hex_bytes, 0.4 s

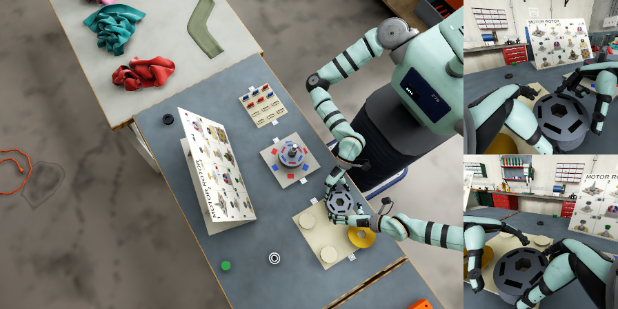R 347 1232 279, 26 77 -58, -91 0 -41, 60, tips 13 -11 103, 13 87 105, 5 36 63. L 370 1232 222, -22 77 60, 94 0 34, 81, tips 13 19 99, 18 -98 99, 3 -98 100. Base. Camera 1279, -4 94 34, 100 4 0

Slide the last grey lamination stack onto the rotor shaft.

8008008008008008000007F373978982B8D17817E69E59BD800800800800800800000800800800800800800800800800800800800
